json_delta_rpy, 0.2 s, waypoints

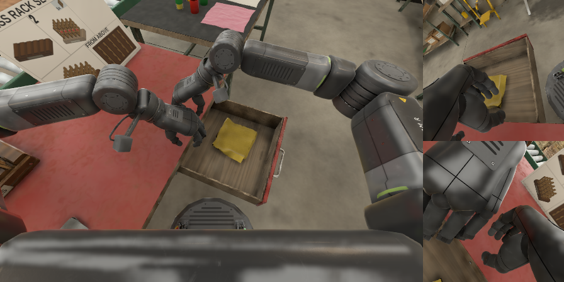R 425 68 887, 0 -1 -100, -2 100 -1, 30, tips 15 24 124, 21 69 126, 4 69 125, -12 70 121, -27 72 109. L 318 71 888, 0 -1 -100, -3 100 -1, 30, tips 15 -24 124, 21 -69 125, 4 -70 125, -13 -70 121, -28 -72 109. Base. Head 0 57. Camera 106 1 1308, 46 0 -89, 0 -100 0

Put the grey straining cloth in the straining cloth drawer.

{"right": {"position": {"x": -0.4, "y": 0.5, "z": 0.1}, "rotation": {"roll": 0.0, "pitch": -0.1, "yaw": 0.0}, "thumb": {"thumb_x": 0.1, "thumb_y": -0.3, "thumb_z": 0.1}, "index": {"index_x": 0.0, "index_y": -0.5, "index_z": -0.2}, "middle": {"middle_x": 0.0, "middle_y": 0.4, "middle_z": 0.2}, "ring": {"ring_x": 0.0, "ring_y": -0.1, "ring_z": 0.0}, "little": {"little_x": -0.1, "little_y": -0.3, "little_z": 0.0}}, "left": {"position": {"x": -0.4, "y": 0.5, "z": 0.0}, "thumb": {"thumb_x": 0.1, "thumb_y": 0.3, "thumb_z": 0.0}, "index": {"index_x": 0.5, "index_y": 0.1, "index_z": -0.2}, "middle": {"middle_x": 0.0, "middle_y": -0.2, "middle_z": 0.1}, "ring": {"ring_x": 0.0, "ring_y": 0.1, "ring_z": 0.0}, "little": {"little_x": 0.2, "little_y": 0.3, "little_z": 0.0}}, "base": {"forward": -9.7, "left": 8.0, "turn_left": 5.9}, "head": {"pan": 0.2, "tilt": 0.0}}
